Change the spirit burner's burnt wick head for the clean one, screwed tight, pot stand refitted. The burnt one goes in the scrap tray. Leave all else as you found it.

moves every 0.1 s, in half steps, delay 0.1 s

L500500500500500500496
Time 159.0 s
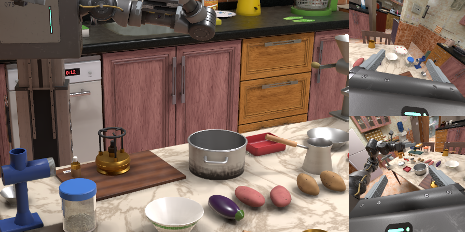C519 R403563726596520479478504403110e287509722 L488569691491517402401489507110e528594794

R502508497 L498506496
R508522488500502500500 L494518491501502498500
R516542477501504503500 L485538480502506497500
R521560466501504503500 L476562467502510494500
R527578456502506504500e542574427 L471584457502512494500
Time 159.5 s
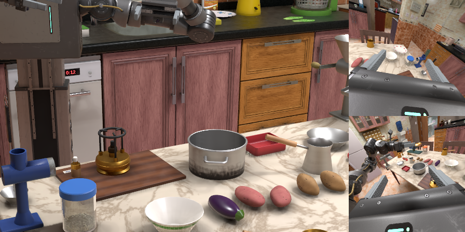C519 R405568723595521477476503403110e290513718 L486574689489518402401491509106e528596794

R532592449502508504500e547592423 L466596451503514492500
R536598447501508506500e546606425 L464598449501516491500
R536602447499508504500e539618427 L463600451501516491500
R536602447499508504500 L462600453501516491500
R534602446499508504500 L459602453504516491500
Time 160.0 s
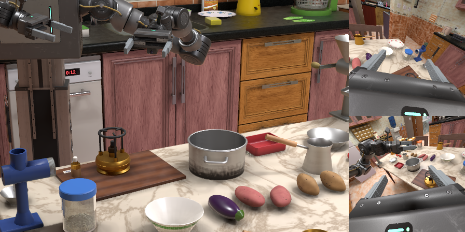C519 R414594709592525471469503405110e302542696 L477601676477521405403498523106e519621786

R533600447501508506500e528616461 L460604456509518489500e456568465
R534600446502508504500e526610472 L459606460514518486500
R536600447501508503500e531602480 L459600468520518485500
R536602447501508503500e532596485 L461592479527516485500
R534598446499508504500e533586493 L469574489532514485500
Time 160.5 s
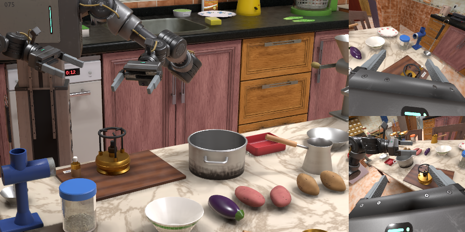C519 R423617697590528466464503407110e308565690 L467624667467534412407505536106e512632778

R534600446499510504500e538584497 L474560499534514485500
R534600446501510503500e541580503 L479548505534514485500
R534600446501510503500 L482542509536512486500
R536600447501508503500 L482540512536512486500e505446438
R536600447501508503500 L481538514536512486500e505442438
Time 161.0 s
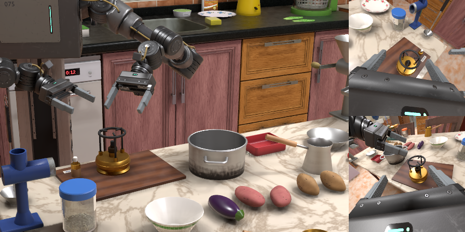C519 R431642683586531459456501410110e317585690 L461638667464561430412504548106e512624764

R532592449499508502500 L487530513529510488500e500450447
R528582454499508502500e530578523 L490520508522508493500e497466462
R522564464499506502500e519572522 L494512506512506496500e499478480
R515546474501506503500 L498506503507502497500e504482493
R508526484
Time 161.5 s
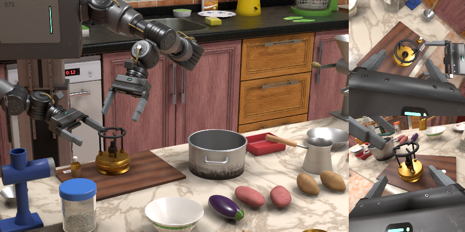C519 R439664672583532454451500413110e327607696 L459644669465576446416500554106e513613753

R504512493 Le508486503
hold
hold
R500498500
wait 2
R501500498 L498500499
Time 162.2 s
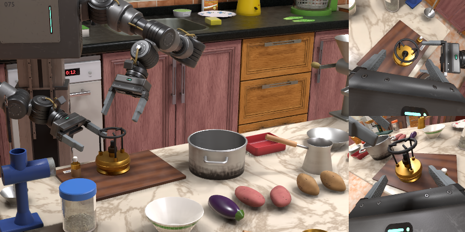C519 R440665671582533453450500413110e328608696 L459644669465577446416500554106e514611754

R505506496 L496506495
R513512492 L491516489e497500493
R527524485 L484532477e493502488
R537534477e532550528 L480544469
R545538472 L477548466
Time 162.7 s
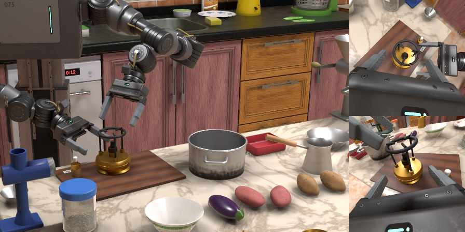C519 R443668668582533453451500413110e331610698 L457648666465577446416500554106e513611752

R543538471 L480544469
R544530474 L484532477
R539526478 L489520488
R530516484e537528535 L494510494
R518510491
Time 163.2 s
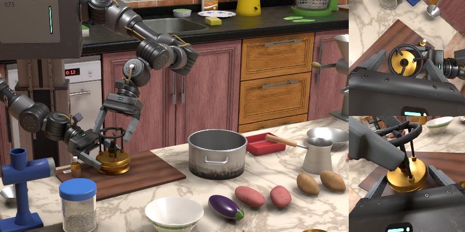C519 R455677662582533453451500413110e345621709 L453657660465577446416500554106e508617748

R506506494
hold
R499500497
R500500500
R500500500500500500460 L500498500500502500460
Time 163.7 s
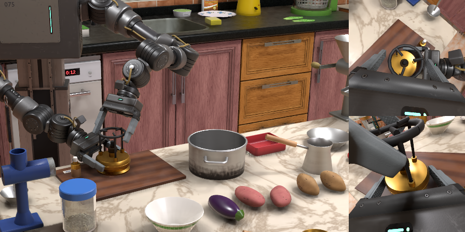C519 R456678661582533453450500413110e347623710 L453657660465577446416500554106e508617748

R499500502500500500460 L498498499500502500460
R500500500500500500460 L498500499500500500460
R500500500500500500490 L499500502500500500460
R500500500500500500490 L499500502500500500490
R500500500500500500490 L500500500500500500490
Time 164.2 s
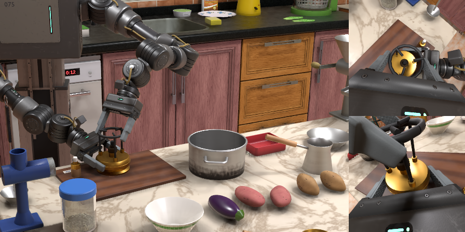C519 R456678661582533453451500413105e347623711 L453657660465577446416500555085e508617748

L500500500500500500490
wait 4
L500494500
L500482500
L500458500
L498438496e506458480
L491428470e498442460
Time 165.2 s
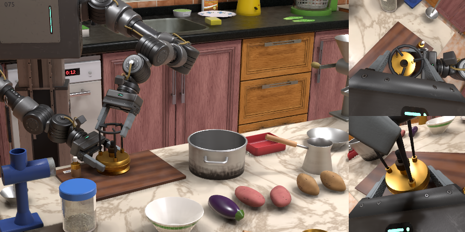C519 R456678661582533453451500413105e347623710 L452650660465577446416500555085e508613746

L482432440e482434440
L474456410e459450424
L470484393
L469510388
L471526396
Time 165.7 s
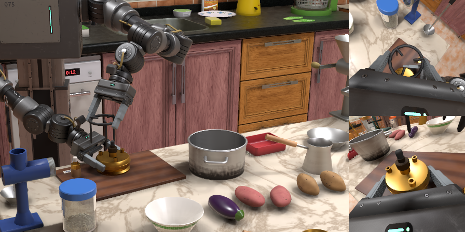C519 R456678661582533453450500413105e347623710 L447641638464577447417499555085e497602728

L478554422
L486576449
L494592477
L498592492
L500574500
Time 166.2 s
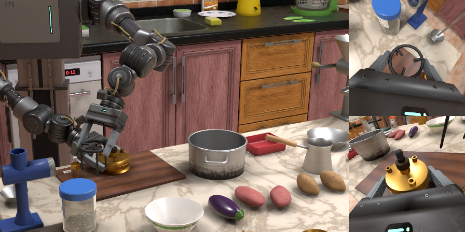C519 R456678661582533453451500413105e347623710 L443657626465577446416500555085e488606721

L499548502
L499522502
L499510502
L500502500
hold
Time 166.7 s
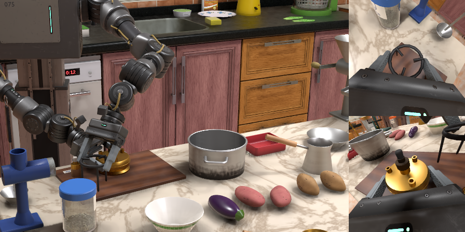C519 R456678661582533453451500413105e347623710 L443666626465577446416500555085e486612722

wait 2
L500502500
L500506500
L499508502
L499508502
hold
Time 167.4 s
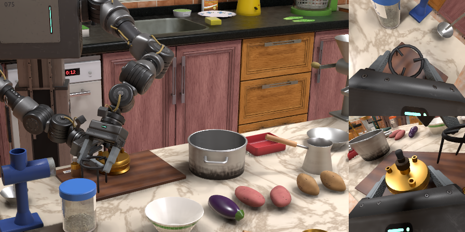C519 R456678661582533453451500413105e347623710 L443667626465577446416500555085e486612722

L500502500500500500521
hold
hold
hold
hold
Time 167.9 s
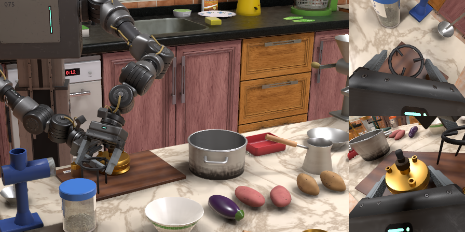C519 R456678661582533453451500413105e347623711 L443667626465577446416500555106e486612723

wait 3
L502486501
L502470504499504497460
L505448511498510492460
L508440520500514486460
L511452534506518480460
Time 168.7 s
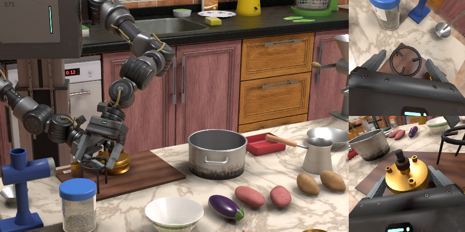C519 R456678661582533453451500413105e347623711 L444662627465577447418502557102e487609722

L513474545512522475460
L514494551516526472471
L514502551517526471500
L513506552519526472500e495448482
L513506552521526473500e496440485
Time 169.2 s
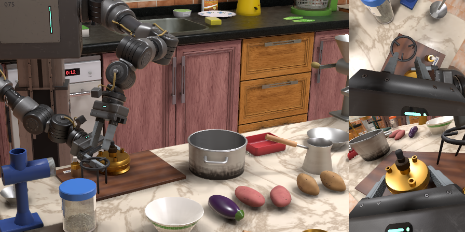C519 R456678661582533453450500413105e347623711 L447656639475589462434513574044e489597720

L516506554521528473500e492436480
L515506553521528476500e488442482
L515506553523528477500e484444484
L515504553524528478500e478446483
Re500500500 L515504553523528480500e476448482
